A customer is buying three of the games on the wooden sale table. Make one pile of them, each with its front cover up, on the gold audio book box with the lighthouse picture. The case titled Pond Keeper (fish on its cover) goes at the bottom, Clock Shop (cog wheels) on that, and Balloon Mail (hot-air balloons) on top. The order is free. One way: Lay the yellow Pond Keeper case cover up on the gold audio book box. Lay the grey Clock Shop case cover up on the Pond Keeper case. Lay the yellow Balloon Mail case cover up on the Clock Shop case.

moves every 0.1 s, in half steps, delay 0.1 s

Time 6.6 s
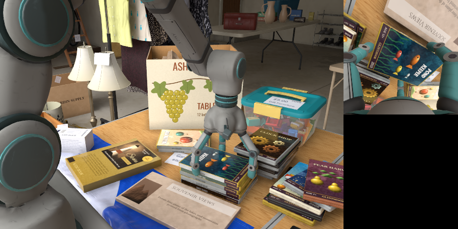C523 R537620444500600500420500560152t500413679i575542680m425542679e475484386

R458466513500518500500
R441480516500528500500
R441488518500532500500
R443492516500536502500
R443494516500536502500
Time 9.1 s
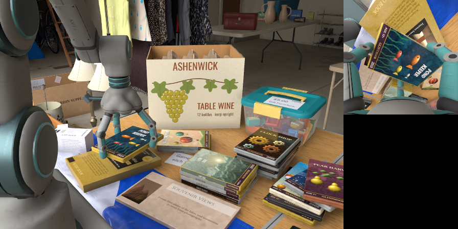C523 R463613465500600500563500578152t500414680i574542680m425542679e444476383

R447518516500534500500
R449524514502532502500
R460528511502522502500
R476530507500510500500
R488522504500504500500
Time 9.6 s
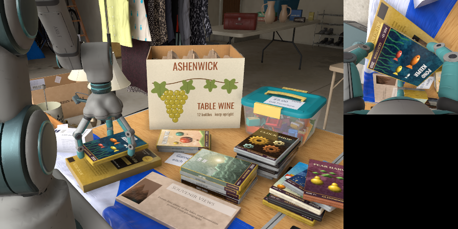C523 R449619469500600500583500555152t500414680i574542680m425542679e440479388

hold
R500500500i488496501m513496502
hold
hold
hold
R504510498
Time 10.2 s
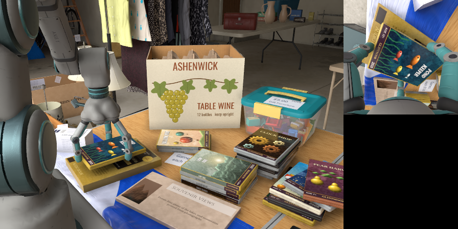C523 R448622470500600500584500554152t500414680i574542679m425543679e439480390

R504522498500502500500
R502524498
R502518500
R502510500
R500506500
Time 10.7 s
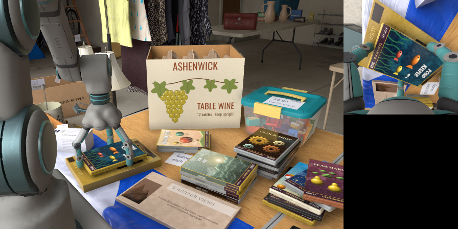C523 R448627469500600500585500553152t500414680i574542679m425543679e439482392

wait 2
R500500500
hold
Rt500504500i490497501m510496501
R500500500t500501500i497499500m503499500
Rt500499500i501500500m499501500
R500500500t500497500i503501500m497502500
R500500500t500495500i504502500m496502500
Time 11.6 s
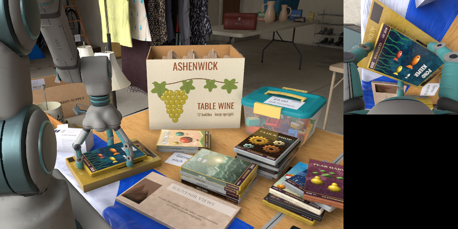C523 R448628469500600500585500553155t500413679i576543679m423544679e439483393

Rt500488501i514509500m486508500
Ri512508500m489507500
Rt500493500
Rt500494499
Rt500496499
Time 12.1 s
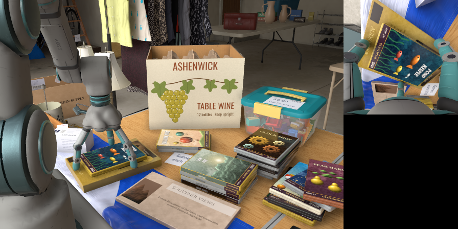C523 R448628469500600500585500553184t500400680i590552679m410552679e439483393

R500496500
R500478500
R502456500
R516436501500498500500
R532424499500496500500
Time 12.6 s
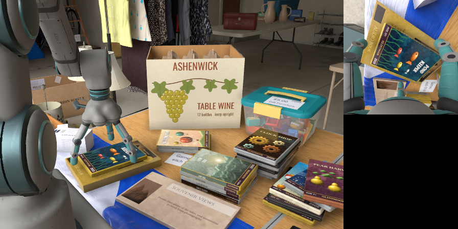C523 R449622469500600500585500553184t500396679i590552679m410552679e439481390

R556428498500494500500
R578440497498494500500
R590458495498494500500
R598470495500494500500
R602482498500492500500
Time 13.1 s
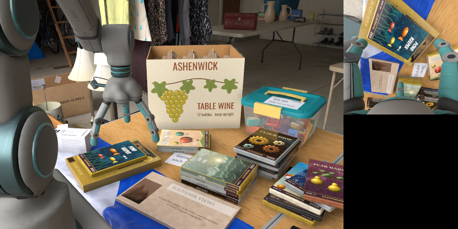C523 R468606468499600500581500558184t500396679i590552679m410552679e445475382

R602488498498492498500
R602494496498494498500
R604498496500494498500
R604500498500494498500
R602500498500492498500
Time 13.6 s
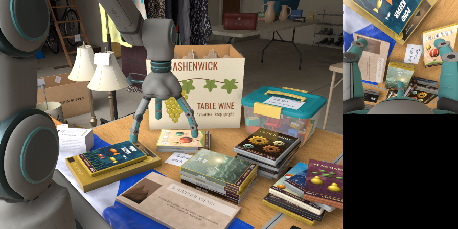C523 R497603467499600500577501564184t500396679i590552679m410552679e455477385

R602500496500492498500
R604500496500494498500
R604500496500494498500
R602500496500494498500
R602500498500494498500
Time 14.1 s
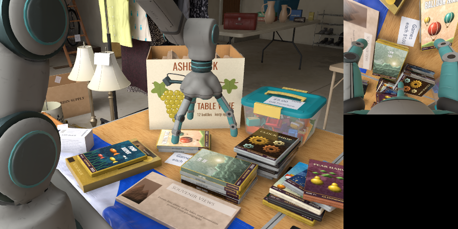C523 R525603466499600500573501569184t500396679i590552679m410552679e467483390

R602500498500492498500
R604502496500492498500
R604502496500494498500
R598506495500494498500
R592508497500494498500
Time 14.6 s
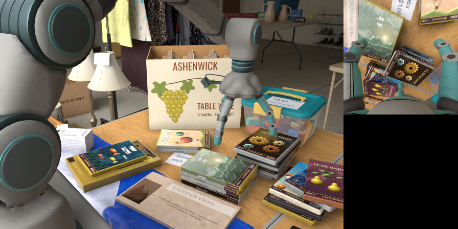C523 R554604465499600500568500574184t500396679i590552679m410552679e481492396

R580510497500494500500
R566510498
R546514500
R528514501
R514510498
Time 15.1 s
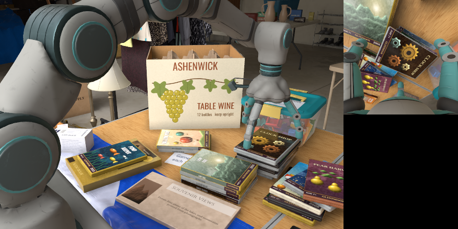C523 R572607465499600500565501576184t500396679i590552679m410552679e493505400

hold
hold
hold
hold
R500516502t500505500i496498500m504498500
R502532504500498498500
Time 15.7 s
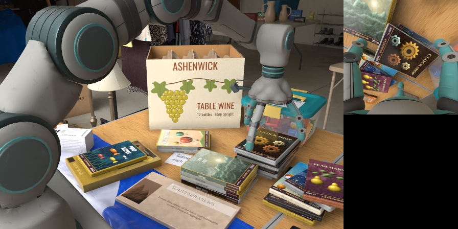C523 R573608465500600500565500576184t500396679i590552679m410552679e494506400

R502538504t500504500m503498500
R502530502t500503499i497498499m503498499
R500524500
R500516500t500501501i496498501m504498501
R500506500t500501500i500499500m499500500
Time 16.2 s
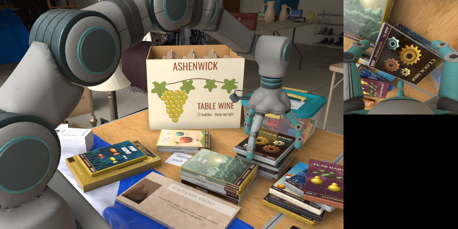C523 R574616465500600500565500576173t500403679i583548679m417548679e495510402

Ri501500500m499500500
Rt500500499
hold
Rt500505500i496498500m504498500
hold
Ri496498500m504498500
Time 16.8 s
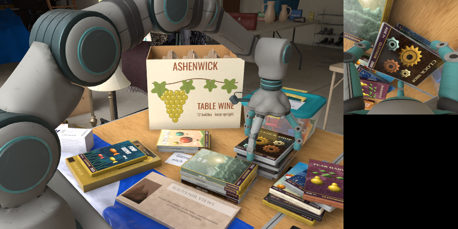C523 R574617465500600500565500576167t500407679i581546679m419547679e495510402

Rt500502501i496498500m504498500
Rt500502500
Rt500502500i496498500m504498500
Rt500503500i496498500m504498500
Rt500503500i500501500m499500500
Rt500500501i499499500m501499500
Rt500503501i494496501m507496501
Rt500506501i489493502m512494502
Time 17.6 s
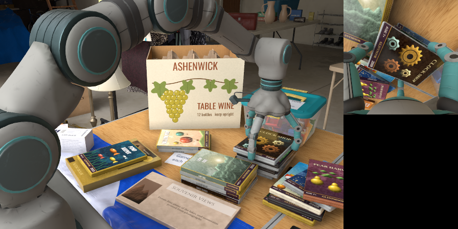C523 R574617465500600500565500576156t500412680i576543679m424543679e495510402

Rt500508501i488494502m512493502
R500496500
R496478500i488495501m511495501
R486460500
R456458502500502500500
R422472501500504502500
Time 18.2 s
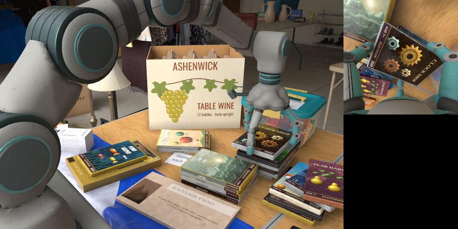C523 R571612465501600500565500576153t500413680i575542679m425542679e494507401

R400482502500506502500
R394488504500508500500
R392492504500508500500
R392494502500508502500
R392496502500506502500
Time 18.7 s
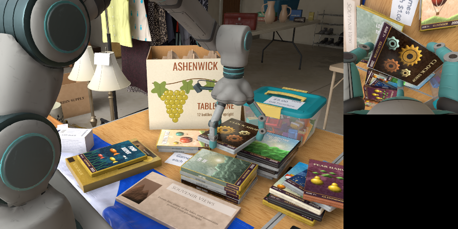C523 R543608466501600500570499572153t500413680i575542679m425542679e479492396

R392498504498506502500
R392498504500508502500
R392500502500508502500
R392498504500508500500
R392500504500506502500
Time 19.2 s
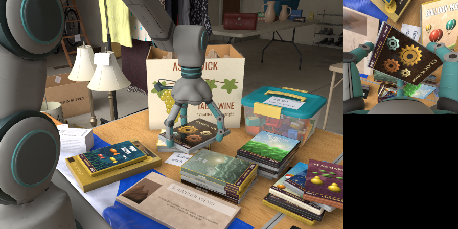C523 R513608467500600500575500566153t500413680i575542679m425542679e464483391

R392500504500506502500
R392498502500508502500
R392498502500508502500
R394502502500508502500
R394506502500506502500
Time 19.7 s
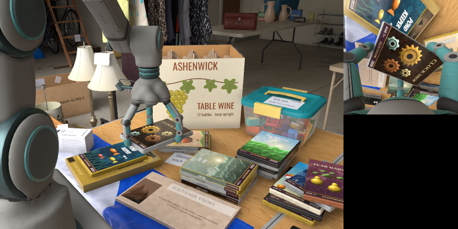C523 R483608468501600500579500561153t500413680i575542679m425542679e452478386

R394508504500506502500
R396514504500508502500
R402518505500506502500
R420526501500504502500e474500513
R440534502500504502500
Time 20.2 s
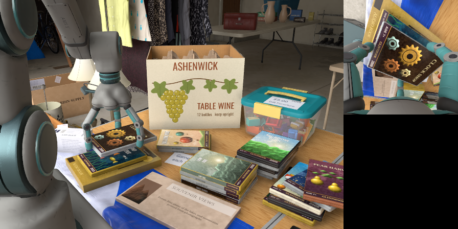C523 R455612469500600500583500556153t500413680i575542679m425542679e442477384

R464534503
R482528501
R494516500
hold
Ri488496501m512496501
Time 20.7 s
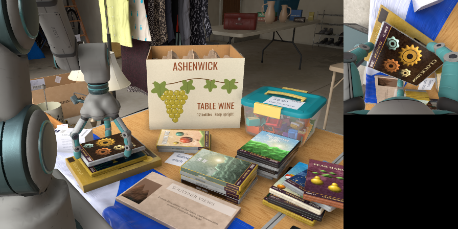C523 R448619469500600500584500554153t500413680i575542679m425542679e439479389

hold
hold
R502510500
R504520500500502500500
R504524500
R502518500
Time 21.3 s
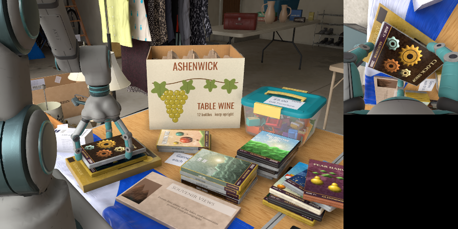C523 R448621469500600500584501554153t500413680i575543679m425543679e439480390

R500512498
R500506500
R500504500
hold
hold
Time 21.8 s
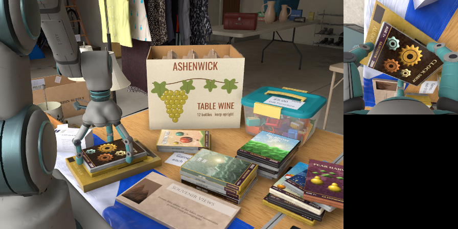C523 R448624470500600500584500554153t500413680i575543679m425543679e439481392

hold
Rt500503500i494498501m506498501
R500502498t500499500i500500501m500500501
Rt500498500i502501500m498501500
Rt500496500i503502500m497502500
Rt500490500i508505500m491505500
Rt500488500i514509499m487508499
Ri510506500
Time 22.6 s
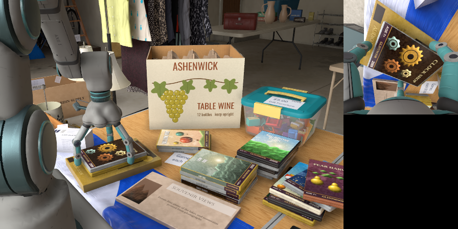C523 R448625469500600500584500554170t500405680i582547679m417547679e439481392

Rt500493499
Rt500496499m499501500
Rt500498500
R500496502
R500480502t500501500
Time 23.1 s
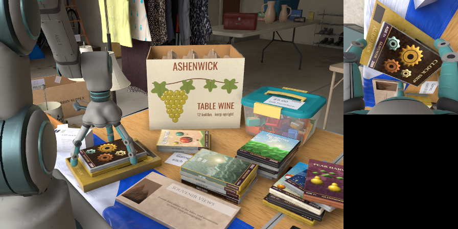C523 R448625469500600500584501554184t500396679i590552679m410552678e439481392

R506464504
R529460519500506500500
R555468534500514500500
R572478547500522500500
R580488553500528498500
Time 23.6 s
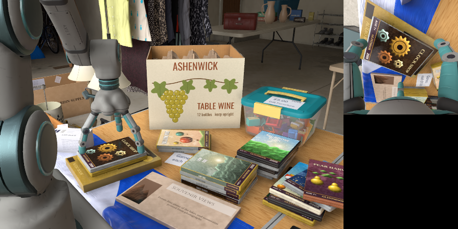C523 R457616475499600500588501547184t500397679i590552679m410552679e442480391

R582494555500530498500
R582496555500530500500
R582498553500530500500
R584500553502530498500
R584502555502530498500
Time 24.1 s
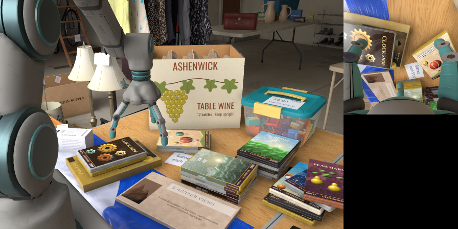C523 R480615490499600499598501520184t500397679i590552679m410552679e451488402

R582504553500528498500
R578506551500528498500
R572508547502526498500
R561512540502520498500
R549516534502514500500
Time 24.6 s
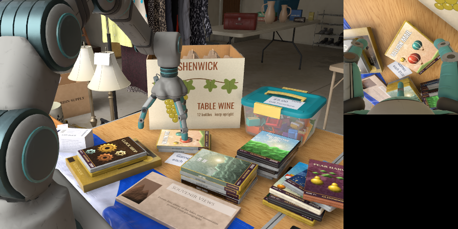C523 R501617504500600500600500494184t500397679i590552679m410552679e461501414

R533520521
R518518513502502498500
R508510506
hold
R500500500500500500500
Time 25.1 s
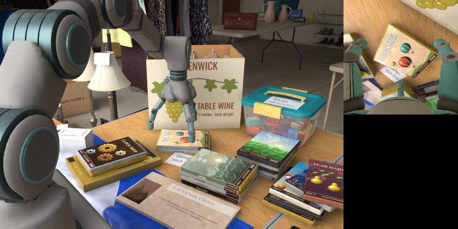C523 R508621508500600500599500489184t500397679i590552679m410552679e465510419

hold
hold
hold
R500518498t500505500i497498499m505497500
R502534498
R502542498t500504500i497498499m505498500
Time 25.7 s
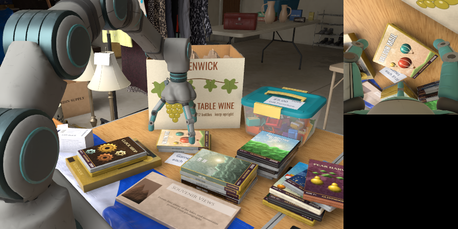C523 R508624508500600500599500489181t500400679i588550679m413550679e465510419

R502536500t500503500i497498500m502499500
R500528500t500501501i496498502m504498502
R500516500t500501500i498499500m501500500
Rt500501501i496498501m504498501
Rt500504501i492496501m508495501
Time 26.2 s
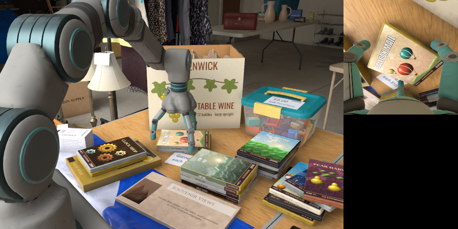C523 R508631508500600500599500489172t500403679i583548679m418548680e466514421

Rt500501500i499500500m501499500
R500500500t500499499i503502499m496502499
Rt500503499i499499499m501499499
Ri498499499m502499499
Rt500505499i497498499
Rt500504500i497498500m503498500
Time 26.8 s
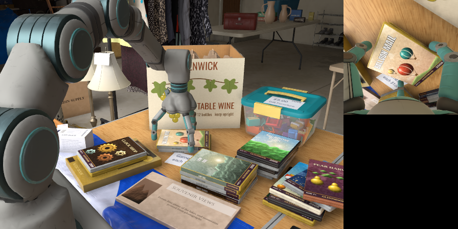C523 R508631508500600500599500489162t500408679i578545679m422545679e466515421

Rt500503500i496498500m504498500
Rt500503500i495497500m504498500
Rt500503500i500501500m499500500
Rt500501500i501501500m499501500
Ri494497501m506497501
Rt500504501i489494501m511494501
R500496500t500508501i486492501m514492501
R500478500m512494501
R496456498
R482434489500492500500i488495502m512495502
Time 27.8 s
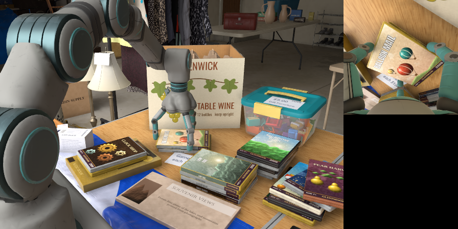C523 R508630508500600500599500489152t500414679i575542679m425542679e466514420

R465426477500484500500
R443436464500478500500
R426454453498474500500
R416470447498470500500
R412482445498470500500
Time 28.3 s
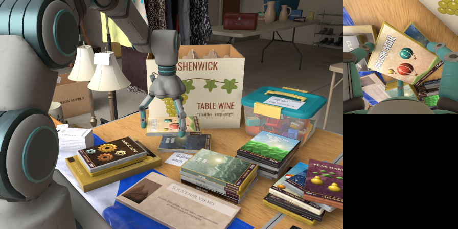C523 R496614500500600500600500505152t500414679i575542679m425542679e459497410

R412490443498472500500
R412494443500472502500
R412498443500470502500
R412502445498470502500
R414504445498472500500
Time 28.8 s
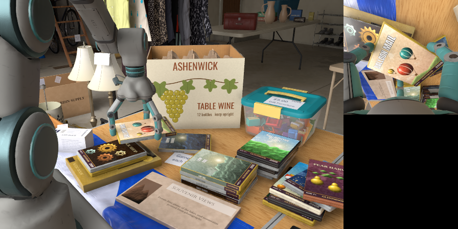C523 R471611485500600501594499533152t500414679i575542679m425542679e448483396

R420504449498474500500
R432508456498480502500
R445512464500486502500
R461514475500492502500
R477514485
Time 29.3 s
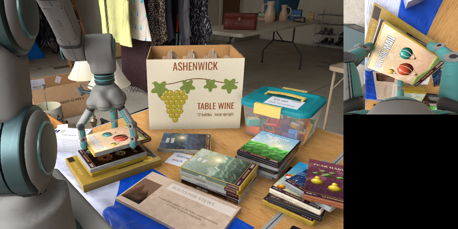C523 R451613472501600501585499553152t500414679i575542679m425542679e440478387

R488510494i487495501m513496501
hold
hold
hold
hold
R502510500500498500500
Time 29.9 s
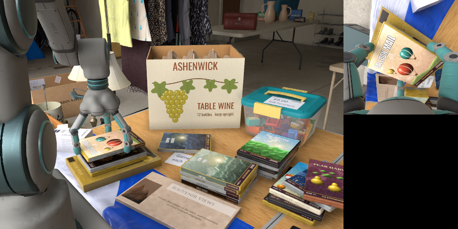C523 R448616469500600500584500554152t500414679i575542679m425542679e439478386

R502522500
R502524500
R502518500
R500512500
R500508500
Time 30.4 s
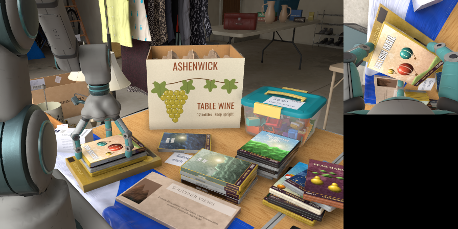C523 R448620470500600500584500555152t500414679i575542679m425542679e439480389

hold
hold
hold
R500502500t500505501i490497501m509496501
Rt500502500i497499500m503499500
Rt500499500i501500500m499501500
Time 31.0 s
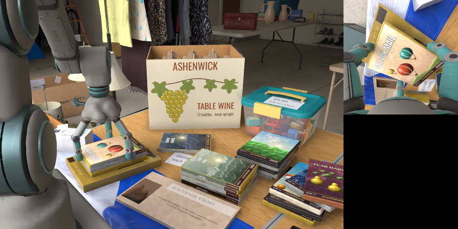C523 R448621470500600500584500555152t500414679i575543679m425542679e439480389

R500500500t500497500i503501500m498502500
R500498500t500495500i504502500m496502500
R500496500t500484500i514509500m486509500
R500488500t500486500i512508500m488508500
R500478500
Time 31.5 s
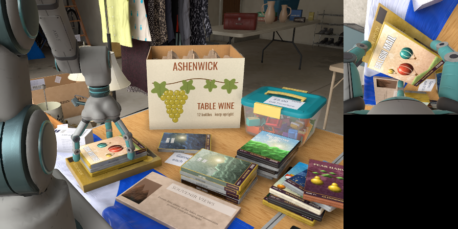C523 R448621470500600500584500555179t500401679i587549679m414549679e439480389

R500460500t500498500
R500442500
R500424500
R500414500
R500414500
